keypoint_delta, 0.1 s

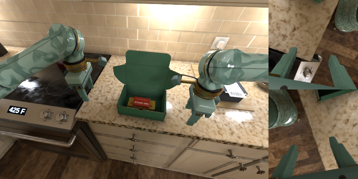R 204 365 229, 0 100 1, 24 -1 97, 60. L -189 344 321, 1 100 -1, -1 -1 -100, 61. Base. Head 0 46. Camera 512, 0 72 70, 100 0 0

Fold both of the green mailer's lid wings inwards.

R500500500 L500500500 B496540461
